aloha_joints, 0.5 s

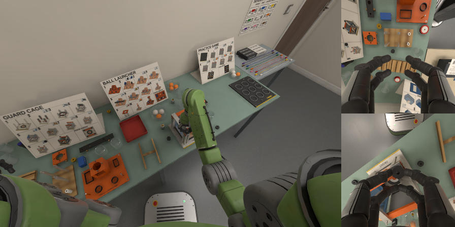R joints -11 -15 62 67 118 151 44, 470 -122 169, 0 0 -100, 9 100 0, 19, tips 18 -17 146, 18 18 146, -18 5 141, -18 -5 141. L joints 70 -5 89 33 70 -159 26, 232 617 284, 0 -1 -100, -89 -46 0, 30, tips 18 23 146, 18 -23 147, -18 -23 147, -18 23 146. Torso joints 817. Base. Camera 104 -3 834, 58 -4 -81, -6 -100 0
[1.228, -0.087, 1.551, 0.568, 1.214, -2.768, 0.461, 0.24, 0.018, 0.023, 0.146, 0.018, -0.023, 0.147, -0.018, -0.023, 0.147, -0.018, 0.023, 0.146, -0.186, -0.265, 1.079, 1.170, 2.056, 2.630, 0.760, 0.15, 0.018, -0.017, 0.146, 0.018, 0.018, 0.146, -0.018, 0.005, 0.141, -0.018, -0.005, 0.141, 0.817, 0.000, 0.000, 0.000]

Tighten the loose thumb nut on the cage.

[1.226, -0.086, 1.544, 0.573, 1.210, -2.764, 0.459, 0.24, 0.018, 0.023, 0.146, 0.018, -0.023, 0.147, -0.018, -0.023, 0.147, -0.018, 0.023, 0.146, -0.156, -0.305, 1.087, 1.209, 2.044, 2.645, 1.642, 0.04, 0.018, 0.007, 0.135, 0.018, -0.016, 0.128, -0.018, -0.015, 0.130, -0.018, 0.015, 0.130, 0.818, 0.000, 0.000, 0.000]
